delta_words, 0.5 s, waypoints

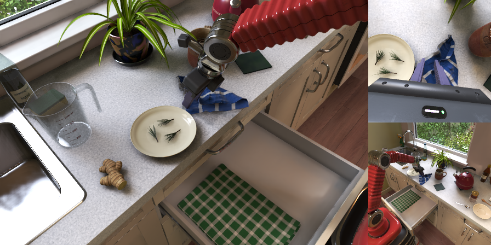R -19 570 580, -30 91 29, 66 -2 75, 31. Camera 882, -5 76 65, 100 7 0

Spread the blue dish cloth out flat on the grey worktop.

R left 1 down 1 away 11 tipaway 0 open 29
